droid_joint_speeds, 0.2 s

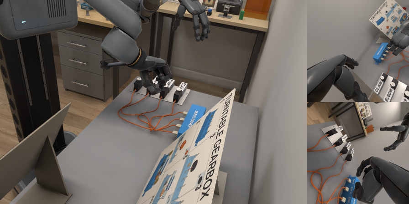R joints 121 22 -125 82 -147 -14 -128, 583 141 120, 51 18 -84, -24 97 7, 6, tips 17 31 107, 25 62 109, 6 44 75, -13 40 66. L joints 8 57 14 133 56 -97 30, 492 354 245, 0 0 -100, -100 0 0, 96, tips 17 13 122, 29 -106 123, 6 -107 125, -18 -107 121. Torso joints 617. Base. Camera 1064 -431 564, -56 62 -55, 71 70 8

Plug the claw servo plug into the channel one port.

[0.03, 0.07, 0.00, 0.09, 0.01, 0.01, -0.03, 0.93, 0.000, 0.000, 0.000, 0.000, 0.000, 0.000, 0.000, 0.000, 0.000, 0.000, 0.000, 0.000, 0.00, 0.00, -0.01, 0.00, 0.00, 0.00, 0.01, 0.00, 0.000, 0.000, 0.000, 0.000, 0.000, 0.000, 0.000, 0.000, 0.000, 0.000, 0.000, 0.000, 0.000, 0.000, 0.000, 0.00]
